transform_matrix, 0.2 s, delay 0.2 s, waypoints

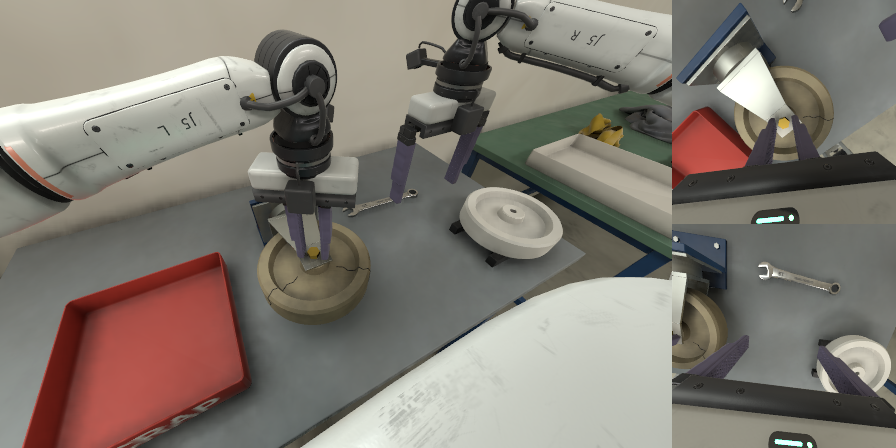R 396 -376 167, 0 0 -100, -4 -100 0, 128. L 384 -127 130, 0 0 -100, -56 -83 0, 29. Base. Head -28 46. Camera 141 -39 451, 62 -33 -71, -48 -88 0
right matrix: 0.999 -0.038 0.000 0.396 -0.038 -0.999 0.001 -0.376 0.000 -0.001 -1.000 0.167; gripper: 0.128
left matrix: 0.827 -0.562 0.001 0.384 -0.562 -0.827 0.003 -0.127 -0.001 -0.003 -1.000 0.130; gripper: 0.029
base: 0.000 0.000 0.000
head: -0.497 0.795

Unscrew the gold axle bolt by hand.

right matrix: 0.999 -0.038 0.000 0.395 -0.038 -0.999 0.001 -0.376 0.000 -0.001 -1.000 0.167
left matrix: 0.598 -0.801 0.001 0.384 -0.801 -0.598 0.002 -0.126 -0.001 -0.002 -1.000 0.130; gripper: 0.000
base: 0.000 0.000 -0.001
